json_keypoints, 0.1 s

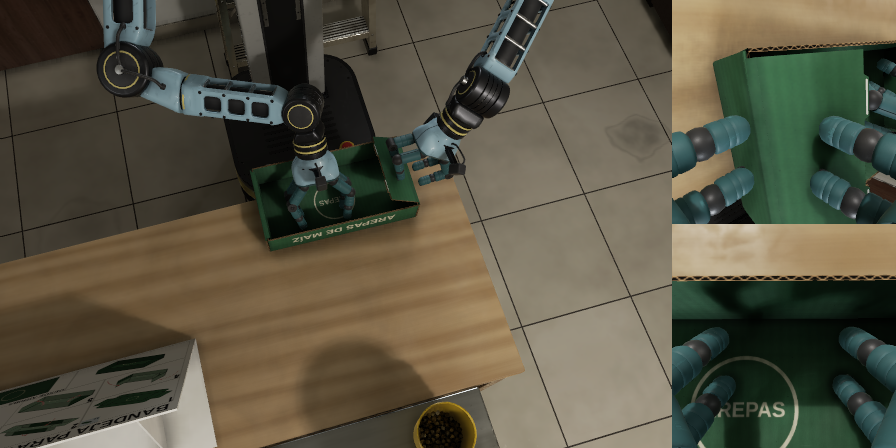R 550 -51 26, 58 -1 -82, -1 -100 0, 69, tips 19 -43 129, 19 43 129, -19 43 129, -19 -43 129. L 536 111 73, 18 -60 -78, -15 -80 58, 37, tips 19 27 111, 19 -26 111, -19 -26 111, -19 24 109. Base. Camera 997 -147 1165, -34 9 -93, 26 96 0
{"right": {"points": [481.2, -50.1, 124.1, 550.9, -6.5, 25.9, 549.6, -95.9, 26.0], "thumb": [18.8, -42.7, 129.2], "index": [18.6, 42.8, 128.8], "middle": [-18.6, 42.7, 129.0], "ring": [-18.6, -42.9, 128.8]}, "left": {"points": [514.5, 182.5, 166.8, 531.5, 88.2, 89.2, 539.8, 133.7, 56.4], "thumb": [18.6, 26.6, 110.9], "index": [18.6, -26.3, 110.6], "middle": [-18.6, -26.4, 110.8], "ring": [-18.6, 24.1, 108.6]}, "base": [0.0, 0.0, 0.000]}

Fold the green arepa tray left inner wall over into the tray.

{"right": {"points": [479.9, -50.1, 112.5, 548.8, -6.7, 13.6, 547.3, -96.4, 13.9], "thumb": [18.7, -42.7, 129.3], "index": [18.6, 43.3, 128.7], "middle": [-18.6, 44.2, 129.5], "ring": [-18.6, -51.7, 128.9]}, "left": {"points": [512.5, 174.7, 147.6, 538.4, 82.8, 69.5, 540.9, 128.9, 36.7], "thumb": [18.5, 26.6, 111.0], "index": [18.6, -26.4, 110.5], "middle": [-18.6, -26.4, 110.7], "ring": [-18.6, 27.1, 111.6]}, "base": [0.1, -0.1, 0.000]}
